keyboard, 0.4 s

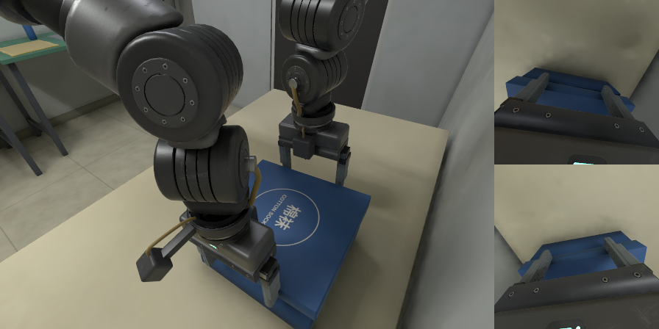R -28 357 191, 8 100 0, -81 6 59, 100. L 114 344 388, 10 99 2, 81 -7 -59, 100. Base. Camera 443, -3 63 78, 100 4 0

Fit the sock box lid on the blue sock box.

R> d2 f2 j3 x1 L> d2 f10 w1 j3 x1
